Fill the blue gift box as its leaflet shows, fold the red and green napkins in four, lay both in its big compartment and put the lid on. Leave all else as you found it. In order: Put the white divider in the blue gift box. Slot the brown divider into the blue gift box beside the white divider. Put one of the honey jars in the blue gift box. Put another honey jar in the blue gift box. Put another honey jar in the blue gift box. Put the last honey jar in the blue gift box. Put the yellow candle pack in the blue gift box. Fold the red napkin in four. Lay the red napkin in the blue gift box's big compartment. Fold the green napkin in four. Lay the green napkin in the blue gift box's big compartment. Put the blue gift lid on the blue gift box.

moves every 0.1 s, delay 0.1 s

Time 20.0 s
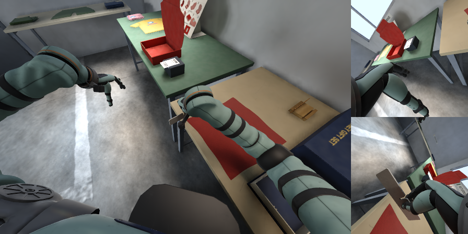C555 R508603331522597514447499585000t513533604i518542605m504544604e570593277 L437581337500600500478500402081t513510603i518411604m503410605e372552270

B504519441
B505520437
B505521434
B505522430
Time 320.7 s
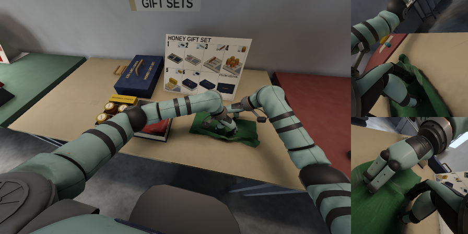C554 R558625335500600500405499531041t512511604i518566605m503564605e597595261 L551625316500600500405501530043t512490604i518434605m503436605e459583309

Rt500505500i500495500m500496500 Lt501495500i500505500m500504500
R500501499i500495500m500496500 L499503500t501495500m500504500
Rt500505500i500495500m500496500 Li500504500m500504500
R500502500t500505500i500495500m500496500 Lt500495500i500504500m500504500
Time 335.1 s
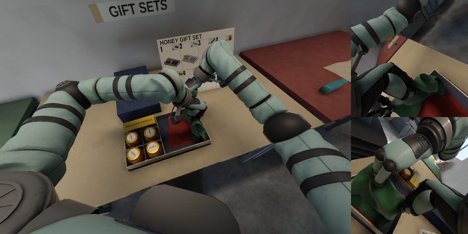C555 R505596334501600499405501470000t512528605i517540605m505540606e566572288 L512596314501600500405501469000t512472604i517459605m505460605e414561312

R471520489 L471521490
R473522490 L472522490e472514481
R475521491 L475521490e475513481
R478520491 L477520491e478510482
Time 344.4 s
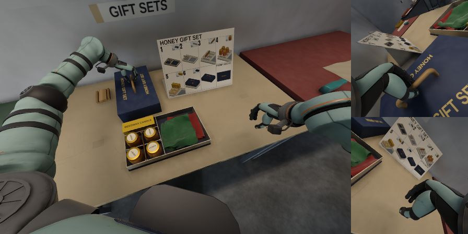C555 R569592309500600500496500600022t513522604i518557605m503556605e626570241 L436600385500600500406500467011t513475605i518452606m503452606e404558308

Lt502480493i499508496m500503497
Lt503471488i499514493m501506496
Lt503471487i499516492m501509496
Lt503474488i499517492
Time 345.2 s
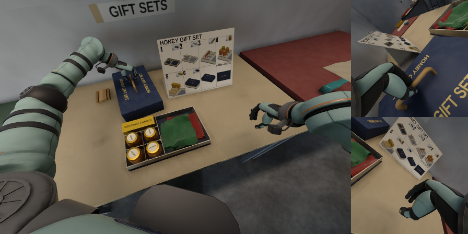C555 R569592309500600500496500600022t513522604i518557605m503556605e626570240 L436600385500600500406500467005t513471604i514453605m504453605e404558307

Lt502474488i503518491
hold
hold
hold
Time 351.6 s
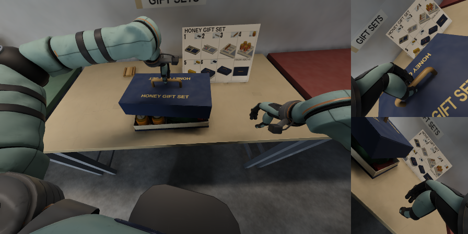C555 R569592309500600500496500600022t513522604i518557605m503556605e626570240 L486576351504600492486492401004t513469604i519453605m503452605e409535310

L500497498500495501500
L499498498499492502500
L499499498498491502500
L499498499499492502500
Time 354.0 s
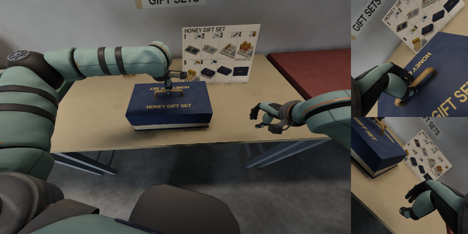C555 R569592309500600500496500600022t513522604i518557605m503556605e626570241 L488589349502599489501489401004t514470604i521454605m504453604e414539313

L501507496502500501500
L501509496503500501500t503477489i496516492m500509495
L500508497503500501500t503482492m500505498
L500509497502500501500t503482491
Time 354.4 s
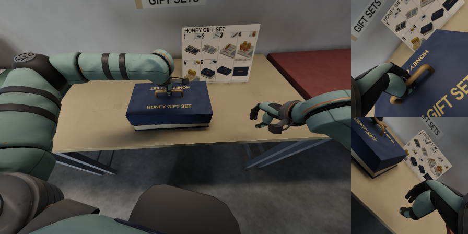C555 R569592309499600500496500600022t513522604i518557605m503556605e626570241 L489593348500600493501493400000t512461601i518458603m503460601e415540314

L499509497502500501500
L499510498t504483491i499514493
L499513498t501508504i501495502m500496503
L499499500500500500500t502504504i501498503m500499503
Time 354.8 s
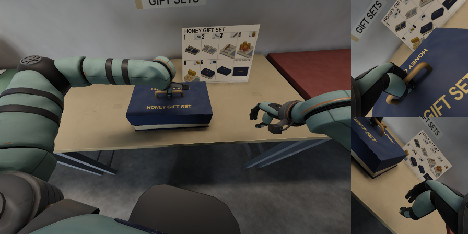C555 R569592309500600500496500600022t513522604i518557605m503556605e626570242 L489596349500600497502497400000t511460601i518460602m503459603e415542315

hold
Lt502500501i500501501m500499501
Lt502490495i499505497m501503498
Lt504480490i498511494m501506497
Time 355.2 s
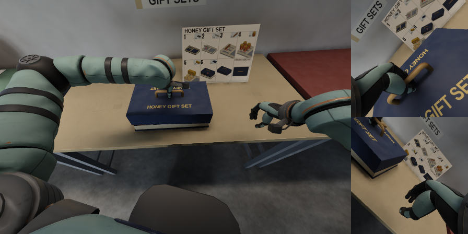C555 R569592309499600500496500600022t513522604i518557605m503556605e625570241 L489594348500600496502496400000t511464604i518458605m503458605e415542314

Lt505474486i498515491m501508495
L499500498t505481490i500510494m500504497
L499499499t504498498i501498499m499494500
L499498499t502516502i500486502m499486501
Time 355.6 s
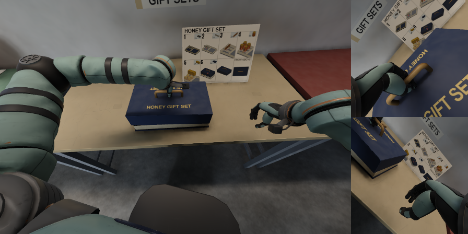C555 R569592309499600500496500600022t513522604i518557605m503556605e626570241 L489595348500600496502496400000t512460602i519460603m504457604e415542314

L499497499t501520502i498487501
L499496500t501518502i500487501
L499495500501500500500i500489501m500492501
L499493500i500494501m500496500
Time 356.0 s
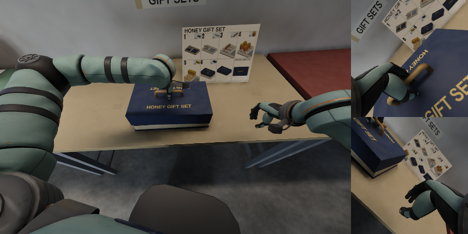C555 R569592309499600500496500600022t513522604i518557605m503556605e626570241 L489594348499600496502496400021t513478604i518445605m503444605e415541314

L499491500502501500500
L499490501i500501500
L500489501502501500500
L500491500
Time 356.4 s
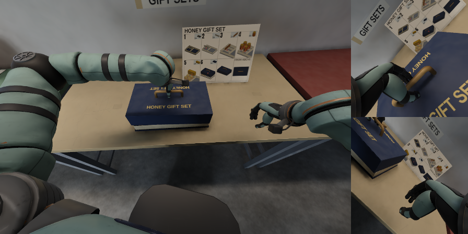C555 R569592309499600500496500600022t513522604i518557605m503556605e626570241 L489591349499600499501499400027t513480604i518441606m503441605e415540314

L500494500
hold
L499498499
hold
hold
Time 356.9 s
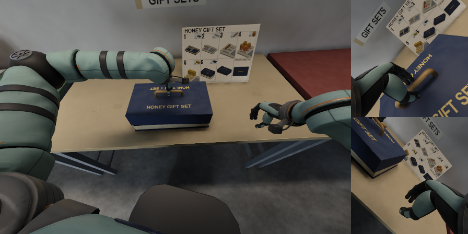C555 R569592309499600500496500600022t513522604i518557605m503556605e626570241 L489589349499600500500500400027t513481604i518442605m503441605e415539314

L499497498500500499500i500502500m500501500
L499495498501500499500t500496500i500506500m500505500
L499496498
Lt500496500i500506500m500505500
Lt500496500i500506500m500505500
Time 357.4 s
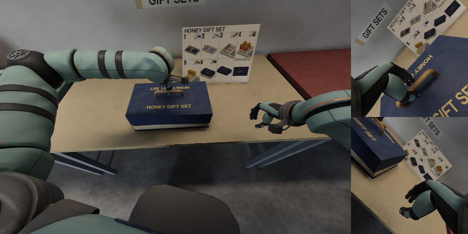C555 R569592309499600500496500600022t513522604i518557605m503556605e626570241 L489588349500600500500500400020t513478604i518446606m503444605e414538313

Li500506500m500505500
Lt500497501i500506500m500505500
Lt500497501i500502500m500505500
Lt500496500m500505500
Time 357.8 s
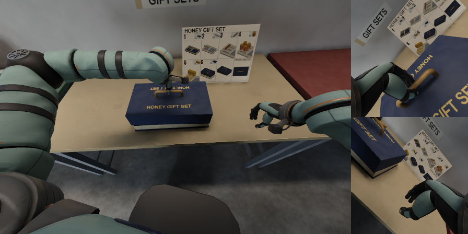C555 R569592309499600500496500600022t513522604i518557605m503556605e626570241 L488588349500600500500500400011t513474605i518452606m503451606e414538313

Lt500498499i499505498m500501499
Lt501488496i499511496m500504498
Lt502478491i498517493m501507496
Lt503471487i498520491m501509495
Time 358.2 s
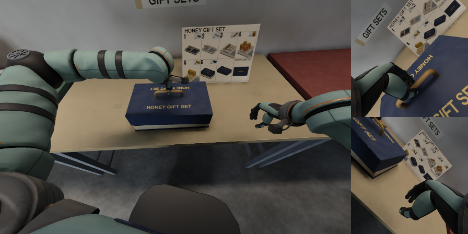C555 R569592309499600500496500600022t513522604i518557605m503556605e626570241 L488588349500600500500500400008t513473605i518453606m503452605e414538313

hold
L499498499i501520491
hold
L499497499
L499494500499499500500
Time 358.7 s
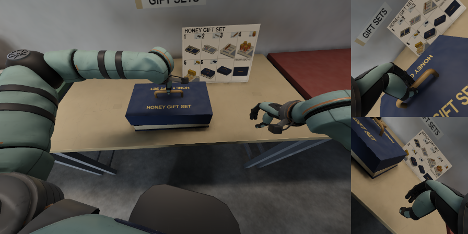C555 R569592309499600500496500600022t513522604i518557605m503556605e626570241 L488588349500600500500500400006t513472604i518454606m504453605e414538313

L499490501499499499500
L497489504498499498500
L495490506496498498500
L496495505496498498500
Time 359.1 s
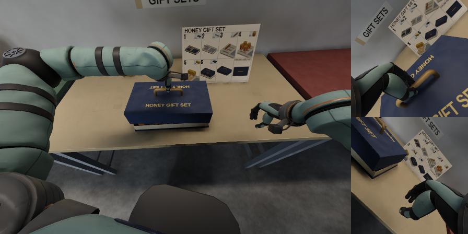C555 R568592309499600500496500600022t513522604i518557605m503556605e626570241 L488585350502600497502497400006t513472604i518454606m504453605e413536313

L497500504497498499500
L498504502
L499506500
L500503499
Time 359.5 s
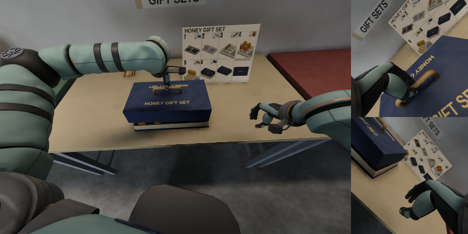C555 R569592309499600500496500600022t513522604i518557605m503556605e626570241 L487586352503600493504493400006t513472604i518454606m504453605e413537313

L500500498
hold
hold
hold
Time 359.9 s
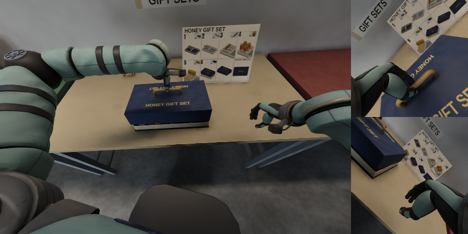C555 R569592309499600500496500600022t513522604i518557605m503556605e626570241 L487587352503600494504493400006t513472604i518454606m504453605e413538313

L501496499500499500500
L503495498501498500500
L503496497
L502497496
hold
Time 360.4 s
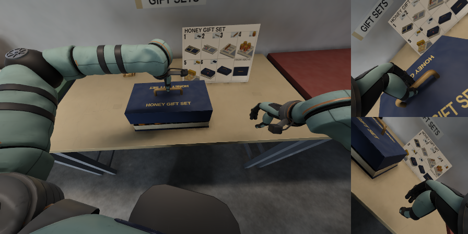C555 R569592309499600500496500600022t513522604i518557605m503556605e626570241 L488587351503600494506494400006t513472604i518454606m504453605e414537313

hold
hold
hold
hold
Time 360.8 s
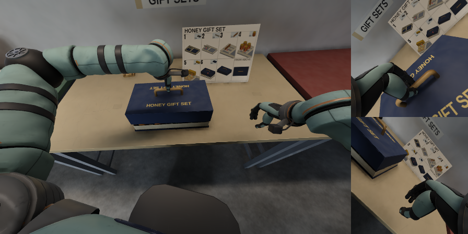C555 R569592309499600500496500600022t513522604i518557605m503556605e626570241 L488587351503600494506494400006t512472604i518454606m504453605e414537313

hold
hold
hold
L500496499t505472487
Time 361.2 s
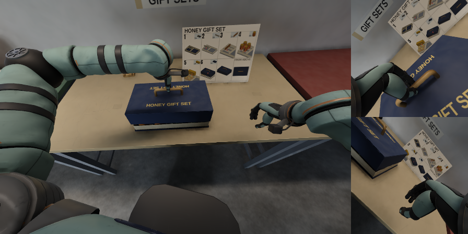C555 R569592309499600500496500600022t513522604i518557605m503556605e626570241 L488587351503600494506494400006t512472604i518454606m504453605e414537313

L500495499
L500494499499500501500
L500495500
L501496501
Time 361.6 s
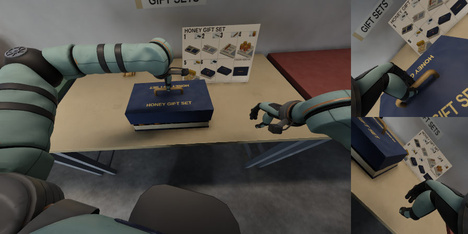C555 R569592309499600500496500600022t513522604i518557605m503556605e626570241 L488586351503600494506494400006t513472604i518454606m504453605e415537313

L502497501
hold
hold
hold
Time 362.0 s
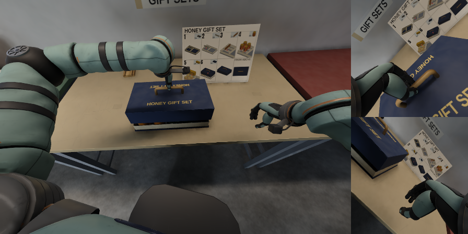C555 R569592309499600500496500600022t513522604i518557605m503556605e626570241 L489585352502600493506493400006t513472604i518454606m504453605e416536314

hold
hold
hold
hold
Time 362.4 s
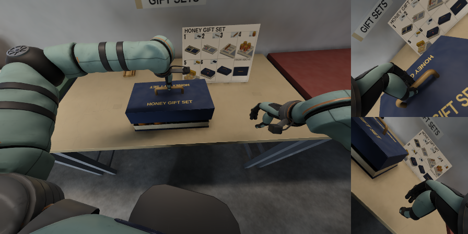C555 R569592309499600500496500600022t513522604i518557605m503556605e626570241 L489585352502600494506493400006t513472604i518454606m504453605e416536314

L499501499
L499503499
L499503498500500501500
L499503497
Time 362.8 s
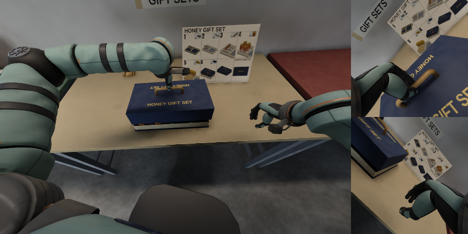C555 R569592309499600500496500600022t513522604i518557605m503556605e626570241 L489586352502600494506493400006t513472604i518454606m504453605e416537314

L500502497
L500501497
L500501496
L499501496
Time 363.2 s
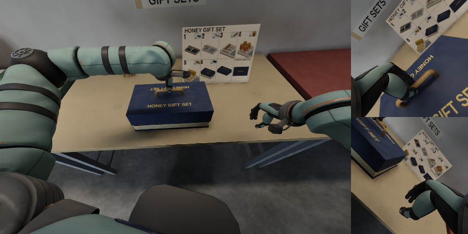C555 R568592309499600500496500600022t513522604i518557605m503556605e626570241 L489588351501600493506493400006t513472604i518454606m504453605e416538314

hold
hold
L500497499
hold
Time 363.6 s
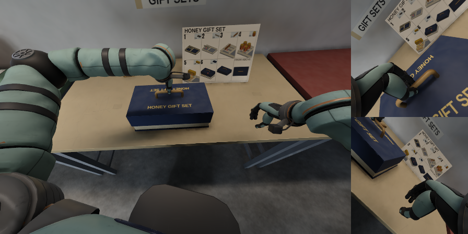C555 R569592309499600500496500600022t513522604i518557605m503556605e626570241 L489589350501600493506493400006t513472604i518454606m504453605e416538314

hold
hold
L499499498501500500500
L499501496502500500500m499508496
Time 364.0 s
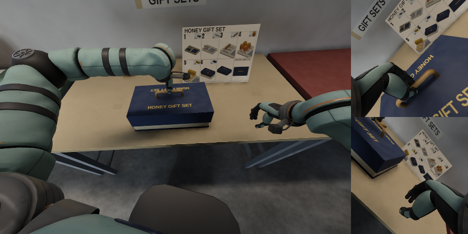C555 R568592309499600500496500600022t513522604i518557605m503556605e626570241 L489589350501600493506493400006t513472604i518454606m504453605e416538314

L499503496503499500500
L500503496503499499500
L500504496502500499500m501506497
L499505497502500500500
